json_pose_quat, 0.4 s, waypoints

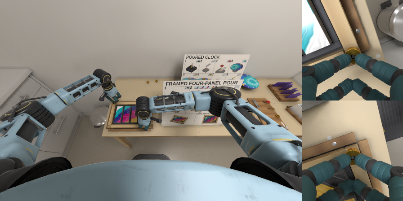R 336 33 46, 0 -1 -100, -95 32 0, 4, tips 19 -10 129, 19 10 129, -19 5 128, -19 -5 127. L 514 257 46, -1 -1 -100, 39 92 -1, 4, tips 19 10 129, 19 -9 129, -19 -5 127, -19 6 127. Base. Head 0 57. Camera 122 1 648, 54 0 -84, 0 -100 0
{"right": {"position": [0.336, 0.033, 0.046], "rotation": [0.004, 0.585, -0.811, 0.004], "gripper": 0.004, "thumb": [0.019, -0.010, 0.129], "index": [0.019, 0.010, 0.129], "middle": [-0.019, 0.005, 0.128], "ring": [-0.019, -0.005, 0.127]}, "left": {"position": [0.514, 0.257, 0.046], "rotation": [0.002, -0.200, -0.980, 0.005], "gripper": 0.004, "thumb": [0.019, 0.010, 0.129], "index": [0.019, -0.009, 0.129], "middle": [-0.019, -0.005, 0.127], "ring": [-0.019, 0.006, 0.127]}, "base": [0.000, 0.000, 0.000], "head": [0.001, 1.001]}

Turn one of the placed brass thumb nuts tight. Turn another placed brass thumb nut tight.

{"right": {"position": [0.347, 0.019, 0.043], "rotation": [0.002, 0.115, -0.993, 0.001], "gripper": 0.000, "thumb": [0.019, 0.006, 0.122], "index": [0.019, -0.013, 0.116], "middle": [-0.019, -0.013, 0.116], "ring": [-0.019, 0.013, 0.116]}, "left": {"position": [0.504, 0.247, 0.044], "rotation": [0.000, -0.551, -0.835, 0.004], "gripper": 0.000, "thumb": [0.018, -0.003, 0.122], "index": [0.019, 0.013, 0.117], "middle": [-0.019, 0.014, 0.117], "ring": [-0.019, -0.013, 0.116]}, "head": [0.004, 1.000]}
